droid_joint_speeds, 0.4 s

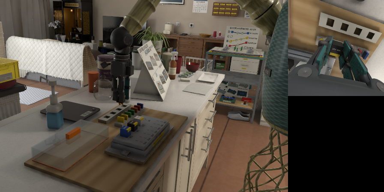R joints 131 3 26 99 -34 -41 61, 749 -24 120, 0 0 -100, -32 -95 0, 27. Torso joints 681. Base. Camera 567 990 472, 8 -94 -32, -99 -10 4

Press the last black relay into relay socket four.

[0.19, -0.23, 0.11, 0.34, 0.07, 0.21, 0.30, 1.00, -0.006, 0.000, 0.000, 0.000]
